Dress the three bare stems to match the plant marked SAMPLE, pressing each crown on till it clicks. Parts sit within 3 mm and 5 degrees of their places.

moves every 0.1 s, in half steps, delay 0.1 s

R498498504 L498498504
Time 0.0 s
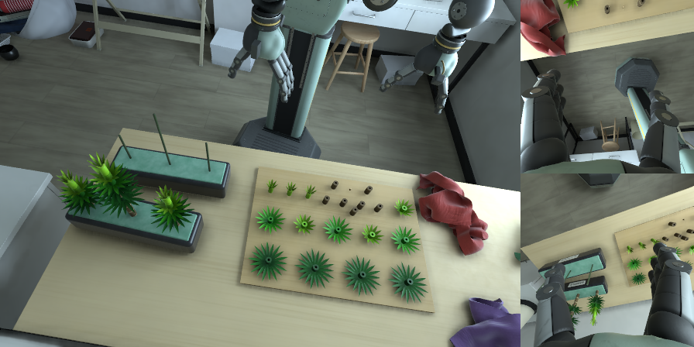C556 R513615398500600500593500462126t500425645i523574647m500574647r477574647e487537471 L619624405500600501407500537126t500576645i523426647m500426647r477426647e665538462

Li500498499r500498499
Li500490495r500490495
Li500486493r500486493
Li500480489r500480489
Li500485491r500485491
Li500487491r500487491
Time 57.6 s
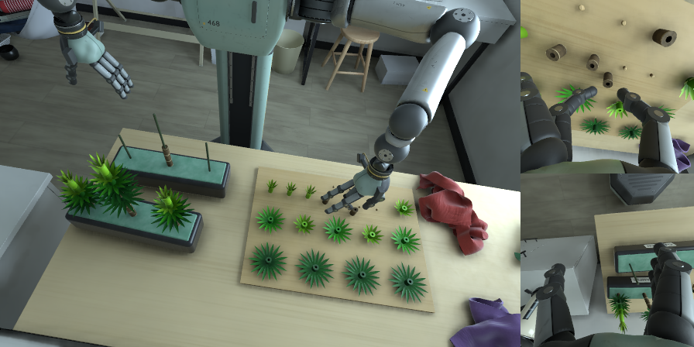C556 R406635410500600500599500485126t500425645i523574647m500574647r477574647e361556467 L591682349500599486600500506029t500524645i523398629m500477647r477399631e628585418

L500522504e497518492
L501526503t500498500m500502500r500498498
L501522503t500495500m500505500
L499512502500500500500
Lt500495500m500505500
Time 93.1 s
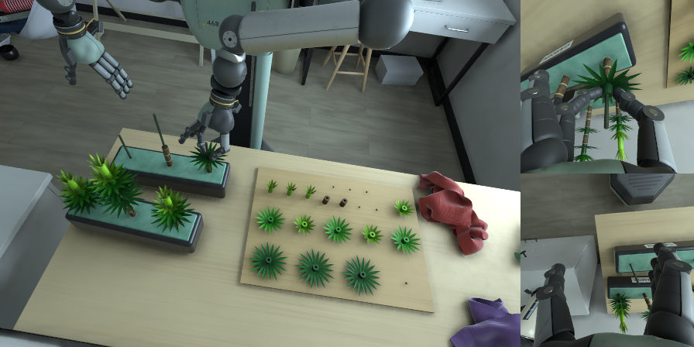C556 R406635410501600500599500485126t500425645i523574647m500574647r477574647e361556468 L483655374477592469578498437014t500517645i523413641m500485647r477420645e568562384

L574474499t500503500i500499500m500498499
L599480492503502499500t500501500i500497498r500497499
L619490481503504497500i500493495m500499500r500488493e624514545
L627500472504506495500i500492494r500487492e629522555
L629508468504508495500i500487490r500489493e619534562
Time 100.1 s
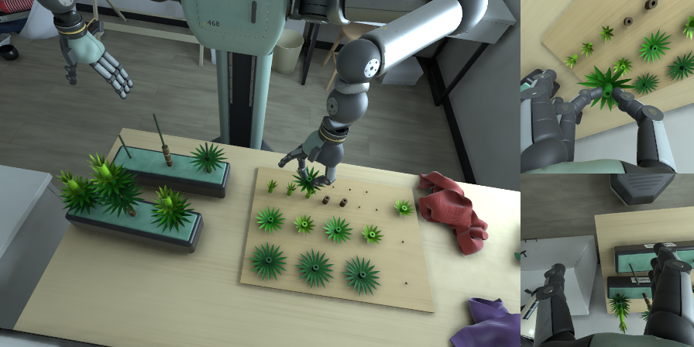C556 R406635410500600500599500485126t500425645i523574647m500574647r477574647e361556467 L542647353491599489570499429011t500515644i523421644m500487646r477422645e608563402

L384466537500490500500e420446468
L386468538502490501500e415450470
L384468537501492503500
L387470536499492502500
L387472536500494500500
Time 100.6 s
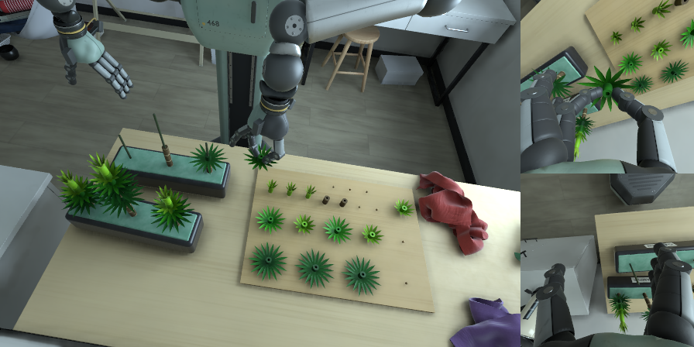C556 R406635410500600500599500485126t500425645i523574647m500574647r477574647e361556468 L510639363492599488576499435011t500515644i523421644m500487646r477422645e585552394

L391474536502496501500e403474482
L394478535501496503500t500494498i500501501m500510497
L413484530t500495498m500508497
L431492525t500497499i500499499m500504498r500498499
L457498514i500495497m500505498r500494497
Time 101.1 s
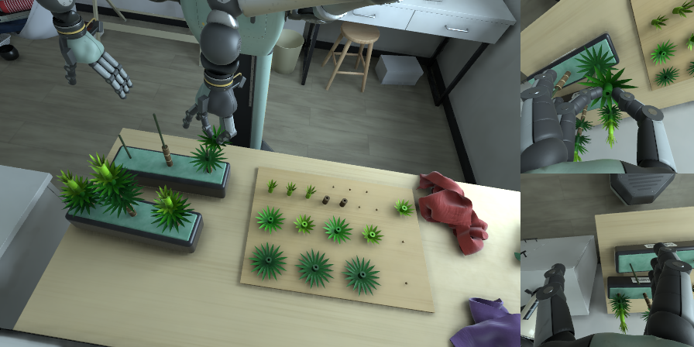C556 R406635410500600500599500485126t500425645i523574647m500574647r477574647e361556468 L484634371492599488578499438011t500515644i523422645m500486646r477422645e562547391

L478502510i500493496r500493496
L493504506i500493497r500493496
hold
Li500497498r500496498
hold
hold
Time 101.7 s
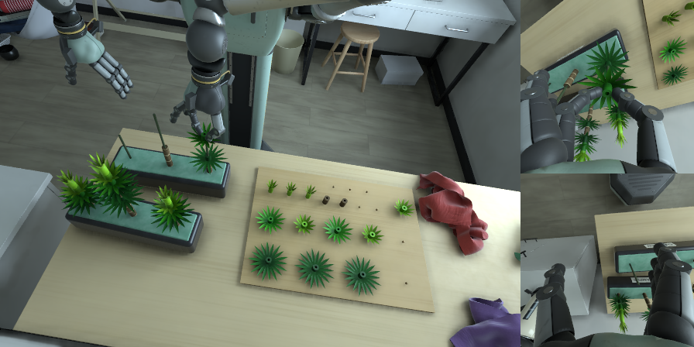C556 R406635410500600500599500485126t500425645i523574647m500574647r477574647e361556468 L481635372492599488578499437012t500515644i523413640m500486646r477412640e559547391

hold
L504498502
L506498501
hold
hold
hold
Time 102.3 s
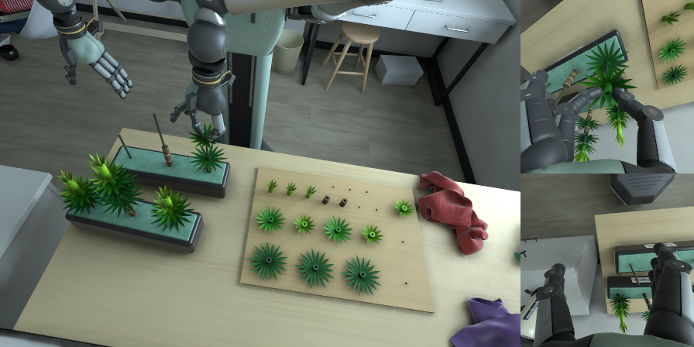C556 R406635410500600500599500485126t500425645i523574647m500574647r477574647e361556468 L481635372492599489578499437012t500515644i523413640m500486646r477412640e559547391

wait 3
L503502503
L503506503
L503508503502500501500
L504508502
L504510502
L503510503
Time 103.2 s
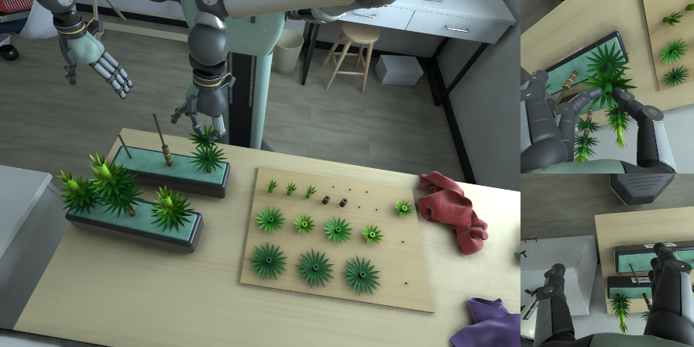C556 R406635410500600500599500485126t500425645i523574647m500574647r477574647e361556468 L481637372491599489578500437012t500515644i523413640m500486646r477412640e560549390

L503508503
L502508501
L502508501
hold
hold
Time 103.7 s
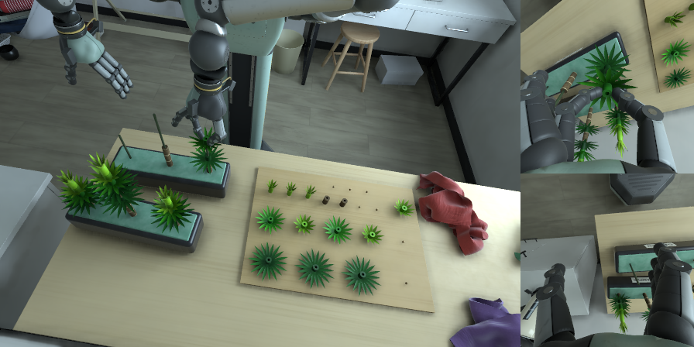C556 R406635410500600500599500485126t500425645i523574647m500574647r477574647e361556468 L481640372491599489578500437012t500515644i523413640m500486646r477412640e559550389

hold
L503506503
L504516502
L502530501e495512491
L502538501e493516491
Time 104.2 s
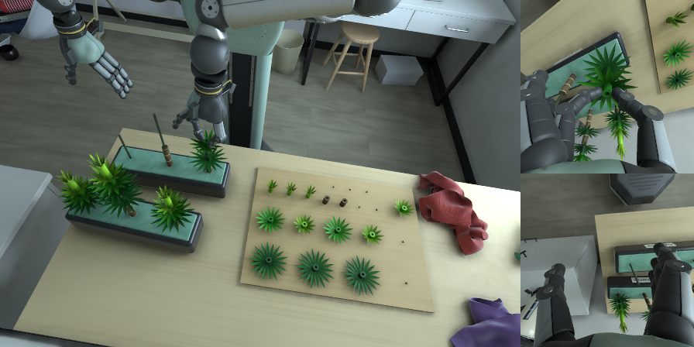C556 R406635410500600500599500485126t500425645i523574647m500574647r477574647e361556468 L481644372491599489578500437012t500515644i523413640m500486646r477412640e559552388

L501538503e494520489
L503532503e496520489
L504520502e497512492
L504514502e498508495
hold
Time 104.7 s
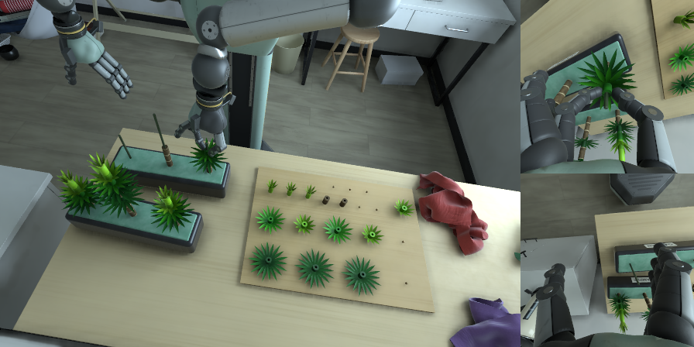C556 R406635410500600500599500485126t500425645i523574647m500574647r477574647e361556467 L481651372491599489578500437012t500515644i523413640m500486646r477412640e558555386

hold
hold
Lt500499500m500503499
L501496503t500499500m500501500
Lt500501500m500499500
L503494503
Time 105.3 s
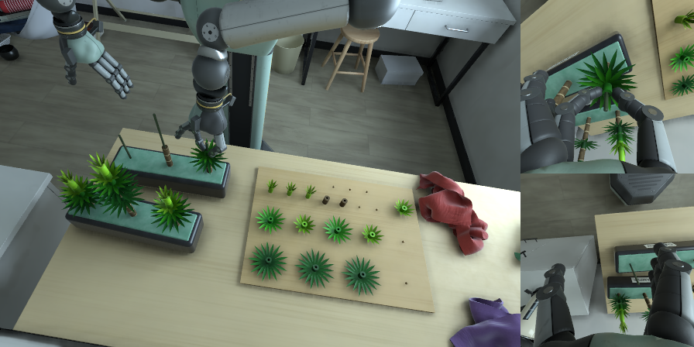C556 R406635410500600500599500485126t500425645i523574647m500574647r477574647e361556467 L481651372491599489578500437013t500516645i523413640m500485647r477412640e558555386

L505486504t500501500m500499500
L510478507t500502500m500499500
L526474511t500503500m500498500
L546472513t500502500i500495497m500499500r500495497
L576476511t500504500i500491494m500496500r500491494
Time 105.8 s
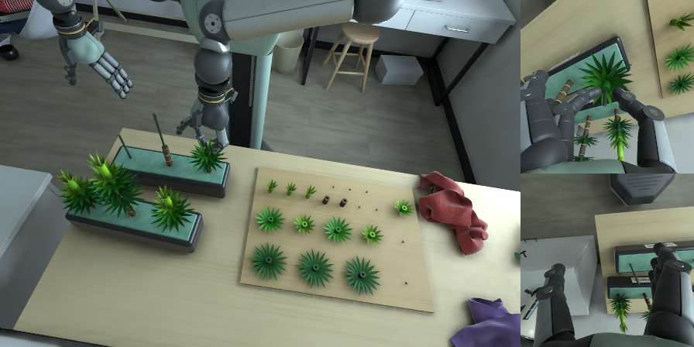C556 R406635410501600500599500485126t500425645i523574647m500574647r477574647e361556467 L485647374491599489578500437017t500518645i523412640m500483647r477412640e564553388

L602484507500498500500t500502500i500488492m500499500r500489493
L619494501500496500500t500505500i500490493m500496500r500491493e610504532
L631504495500494500500t500502500m500499500r500494495e618512540
L634512492502492501500t500505500i500497497m500496500r500496497e616526543
L636516489501492498500t500501500m500499500e612534548
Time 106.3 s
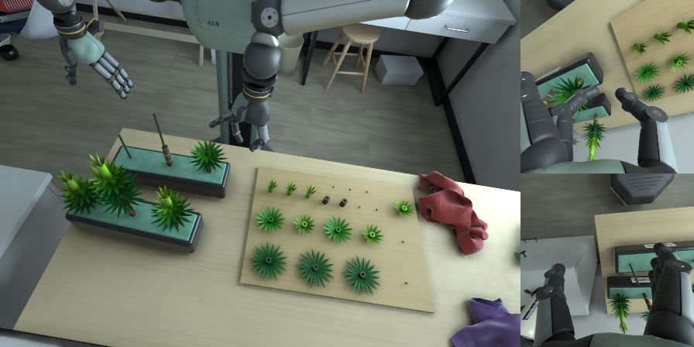C556 R406635410501600500599500485126t500425645i523574647m500574647r477574647e361556468 L514645373491599489580501440025t500522645i523399630m500480647r477399631e595555397

L630520486501492498500t500504500m500495500e602540552
L629524484501490498500t500501500m500499500e596548556
L627528483500490500500t500504500m500495500e585550560
L630530482498490499500t500507500i500499500m500493500e576550565
L628532481499490497500t500510500m500490500
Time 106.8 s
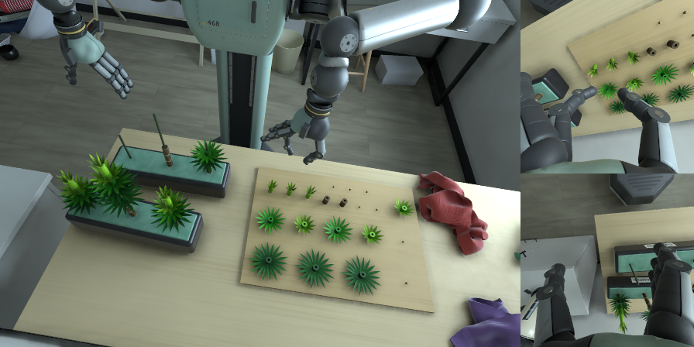C556 R406635410501600500599500485126t500425645i523574647m500574647r477574647e361556468 L550652368491599489585502447033t500526645i523398629m500475647r477398629e621569414

L625534482499490497500t500512500m500489500
L628536481499490497500t500512500m500489500
L624536479501492498500t500511500m500490500
L624538479501490498500
L624540479498490499500
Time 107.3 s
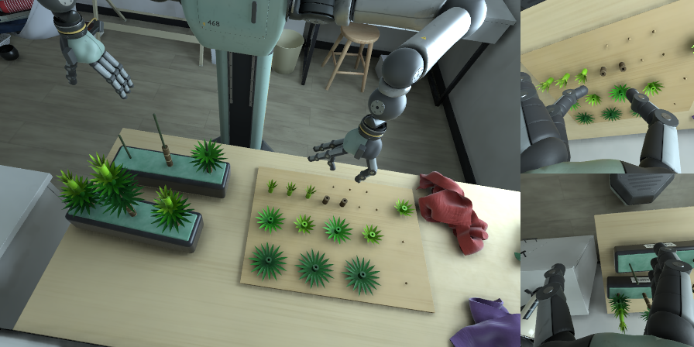C556 R406635410500600500599500485126t500425645i523574647m500574647r477574647e361556468 L584662362493599489589501454063t500541645i523397629m500460647r477398629e634584429

L622540479498492499500e517526536
L623542477499492497500
L617542476499492497500
L613546481499494497500
L594540484
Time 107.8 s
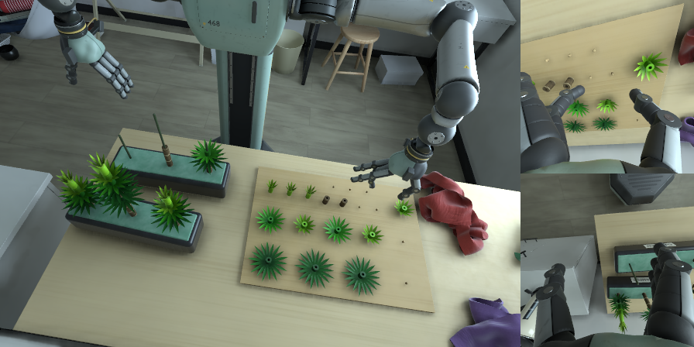C556 R406635410500600500599500485126t500425645i523574647m500574647r477574647e361556467 L617674356493599488592502461068t500544645i523397629m500458647r477398629e637590435

L575532487
L547522492e499506491
L526514496e499508493
L512504498
hold
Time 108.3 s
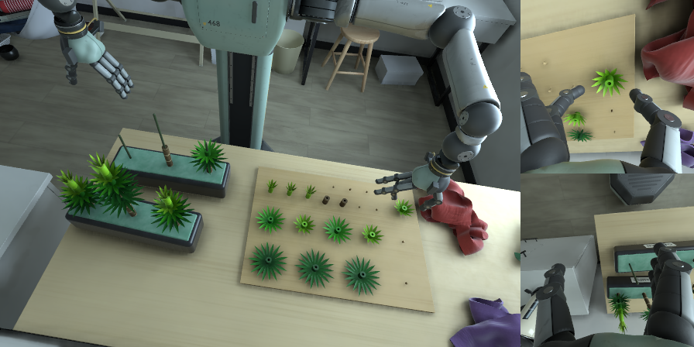C556 R407635410500600500599500485126t500425645i523574647m500574647r477574647e361556467 L632682353494599488592501461068t500544645i523397629m500458647r477398629e636591433

L497496501
hold
hold
hold
L497498503
L495498502
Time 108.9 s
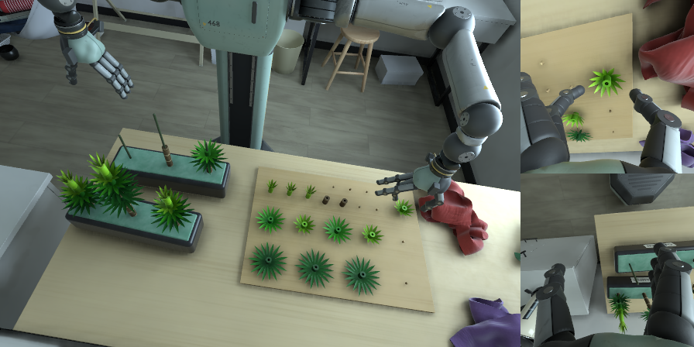C556 R407635410500600500599500485126t500425645i523574647m500574647r477574647e361556467 L632681353494599487592501461068t500544645i523397629m500458647r477398629e636591433

L495496502
hold
hold
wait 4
L500506500
L500514500
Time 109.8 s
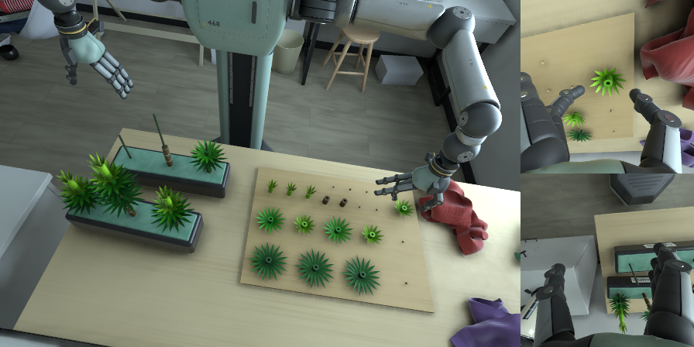C556 R406635410500600500599500485126t500425645i523574647m500574647r477574647e361556467 L632681353494599487592501461068t500544645i523397629m500458647r477398629e636591433

L500522500
L500526500t500498500m500502500
L499522502499500497500t500495500m500505500
L499512502t500491500m500508500
L499504502t500489500m500511500
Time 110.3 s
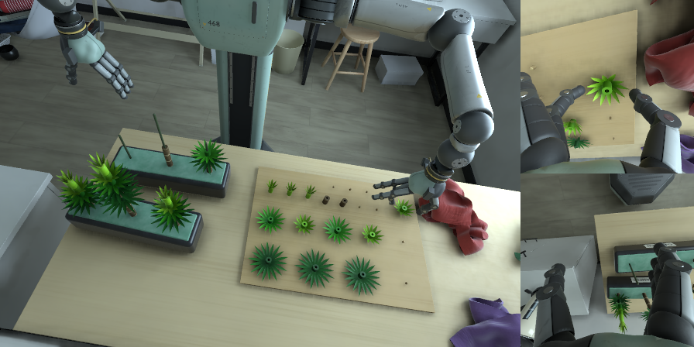C556 R407635410500600500599500485126t500425645i523574647m500574647r477574647e361556467 L632688353495599487592500461063t500541645i523397629m500461647r477398629e636592432

Lt500496500m500503500
Lt500497499i500502502m500505499r500501501
L497498501t500497499i500504503m500505499r500503502
Li500504503r500504503
L498498504i500504503r500504503
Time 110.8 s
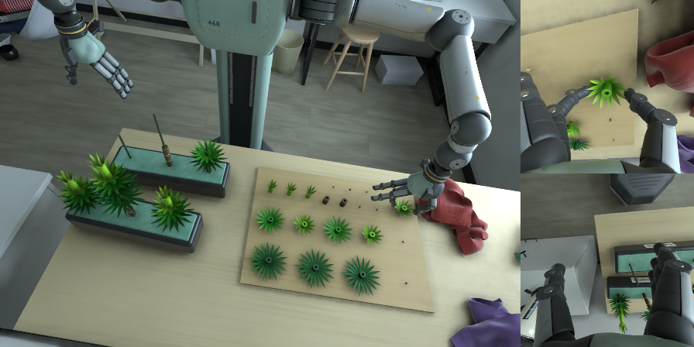C556 R407635410500600500599500485126t500425645i523574647m500574647r477574647e361556467 L632688352495599487592499461048t500534645i523400632m500468646r477400631e635592432

Lt500497500i500505504r500506504
Li500505504
L499496502r500504503
L500486500499502502500
L498474499
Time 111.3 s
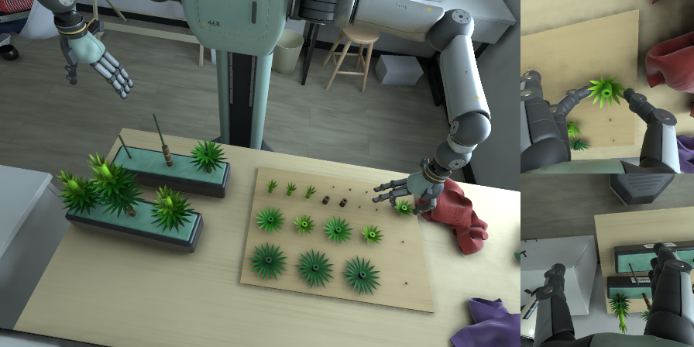C556 R407635410500600500599500485126t500425645i523574647m500574647r477574647e361556467 L632688353495599487592500461048t500534645i523406636m500468646r477406636e636592432

L486460503
L469450506
L443444510
L418440513502502501500
L399440513502504501500
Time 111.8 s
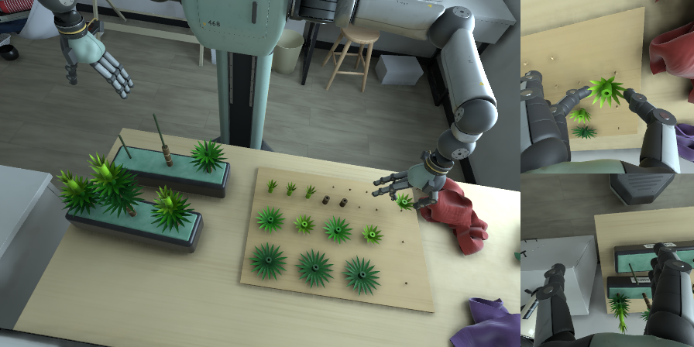C556 R407635410500600500599500485126t500425645i523574647m500574647r477574647e361556467 L623676354494599487592500460048t500534645i523406636m500468646r477407636e637591435

L388444513500506500500
L384448516500506500500
L384452516502506501500
L383454515502508501500
L380454516502510501500e473456451
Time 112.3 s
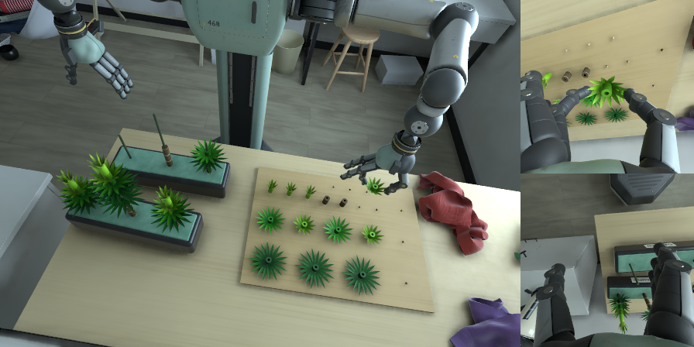C556 R406635410500600500599500485126t500425645i523574647m500574647r477574647e361556467 L593662357494599487590500456048t500534645i523406636m500468646r477407636e633586428

L382456517499508502500e466440453
L382458517499508502500e459436450
L379460518502508501500e448434443
L380460516502508501500e439430443
L380462516499508502500e434438446
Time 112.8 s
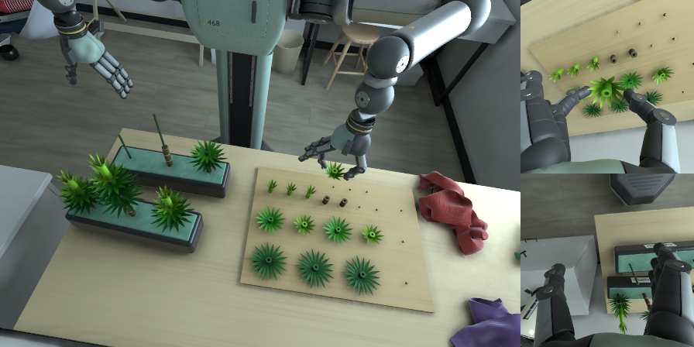C556 R406635410500600500599500485126t500425645i523574647m500574647r477574647e361556467 L561651362494599488586499449048t500534645i523406636m500468646r477407636e621568414

L382464517499508502500e430448446
L382464517501510503500e421452446
L382464517501510503500e413446454
L380464516499508502500e405442462
L380466516500508500500e399448466
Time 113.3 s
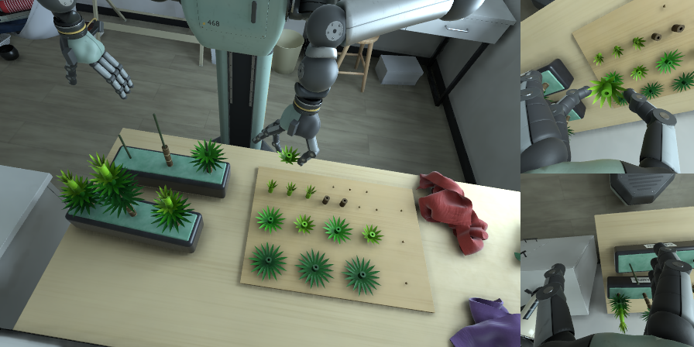C556 R406635410500600500599500485126t500425645i523574647m500574647r477574647e361556467 L528642366492599488582500442048t500534645i523406636m500468646r477407636e598553401

L382470517500508500500e399462467
L380470516499506502500e397470471
L384474517499504502500e399476476
L393478517501504503500e403484482
L409484513
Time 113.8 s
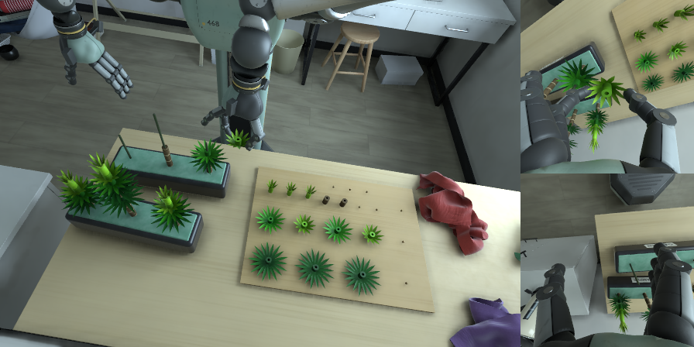C556 R406635410500600500599500485126t500425645i523574647m500574647r477574647e361556467 L496634370492599488579499438048t500534645i523406636m500468646r477407636e570544395

L431490509
L457498508
L475504507
hold
hold
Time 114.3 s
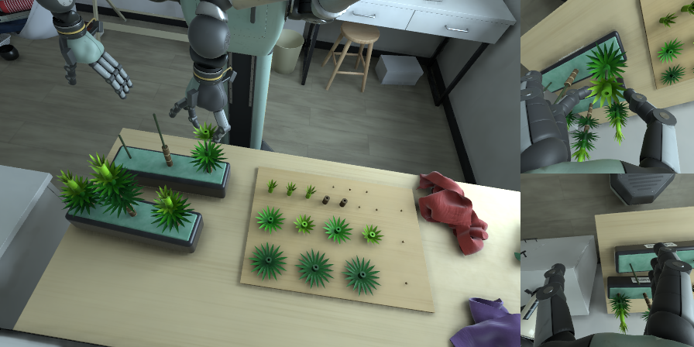C556 R406635410500600500599500485126t500425645i523574647m500574647r477574647e361556467 L481633373491599489578500438048t500534645i523406636m500468646r477407636e559544393

L502498501
hold
hold
hold
hold
hold
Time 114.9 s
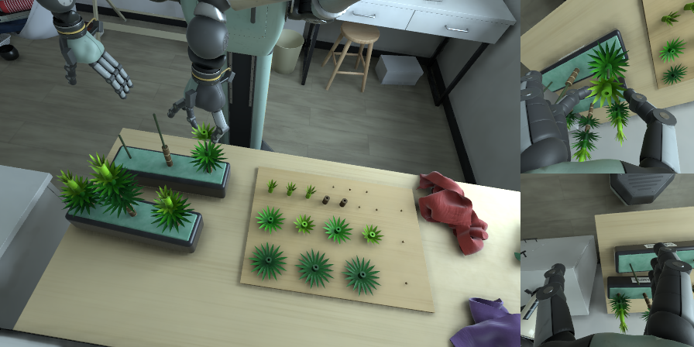C556 R406635410500600500599500485126t500425645i523574647m500574647r477574647e361556468 L481633372491599489578500438048t500534645i523406636m500468646r477407636e559544393

hold
L504498502
L508498501
hold
hold
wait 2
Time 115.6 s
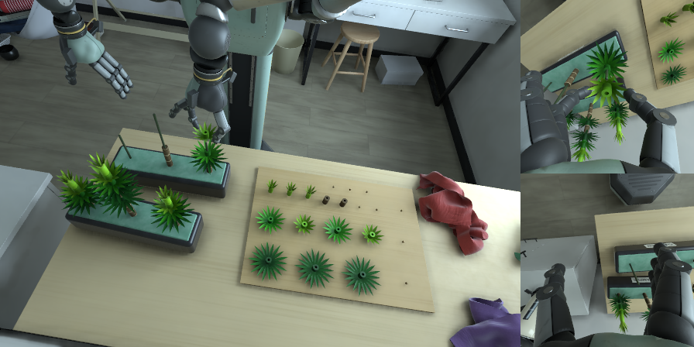C556 R406635410500600500599500485126t500425645i523574647m500574647r477574647e361556468 L482633372491599489578500438048t500534645i523406636m500468646r477407636e560544393

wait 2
L501502503
L501506503498500499500
L502510501
L502510501
L501510503
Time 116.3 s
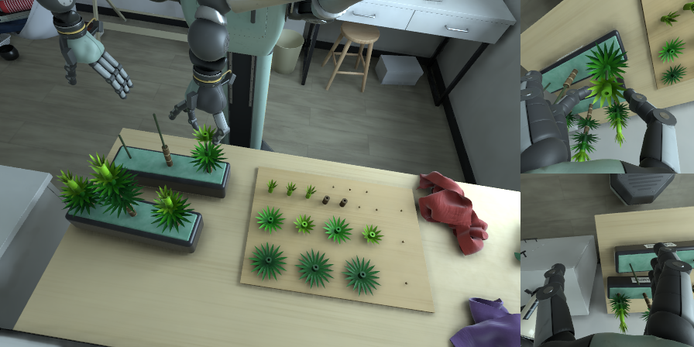C556 R406635410500600500599500485126t500425645i523574647m500574647r477574647e361556468 L481635372492599488578499438048t500534645i523406636m500468646r477407636e559545392

L501510503
L502510501499500497500
L502510501
L501510503
L503510503
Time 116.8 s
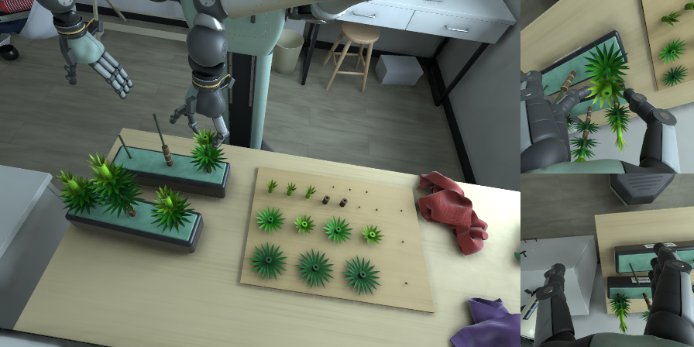C556 R406635410500600500599500485126t500425645i523574647m500574647r477574647e361556468 L481639372493599488578498438048t500534645i523406636m500468646r477407636e558546391

L504510502
L504510502
L502510501
L502510501
L501510503
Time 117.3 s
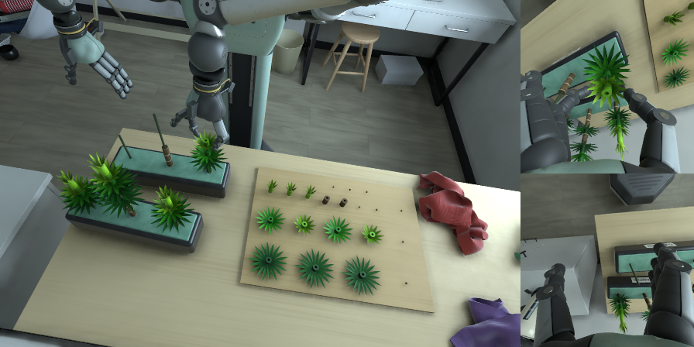C556 R406635410500600500599500485126t500425645i523574647m500574647r477574647e361556468 L481642372493599488578498438048t500534645i523406636m500468646r477407636e557548390

L503510503
L504510502
L504510502e498502499
L502508501e498500499
L501508503
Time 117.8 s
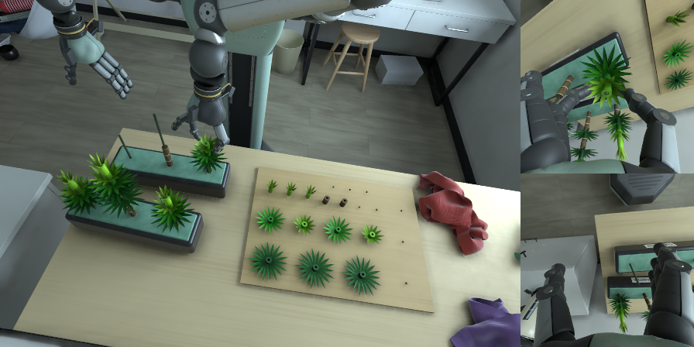C556 R406635410500600500599500485126t500425645i523574647m500574647r477574647e361556468 L481645372493599488578498437048t500534645i523406636m500468646r477407636e557549390

L502510501
L502510501
L504508502
hold
hold
